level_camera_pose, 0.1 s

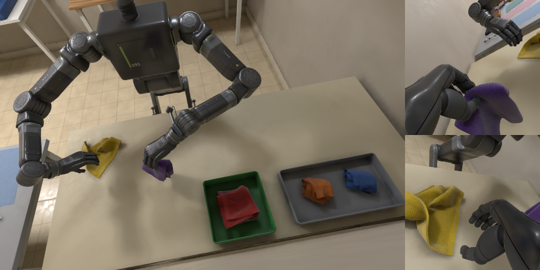R -602 803 328, 4 100 6, 65 -8 76, 46, tips 15 16 124, 21 77 125, 4 78 125, -13 78 122, -28 80 109. L -263 718 305, -32 93 -20, 80 38 47, 6, tips 17 -41 122, 21 -62 126, 4 -61 125, -13 -56 122, -28 -56 109. Base. Camera 910, -9 87 49, 99 10 0
R349701332504600506565492576046t500500500i500500500m500500500r500500500l500500500 L434679326468593480580538547006t500500500i500500500m500500500r500500500l500500500 B500500500

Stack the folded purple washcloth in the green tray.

R349701332504600506565492576047t500501500i500499500 L441676323470592475572539556000t502476489i499519493m501509496r500501499
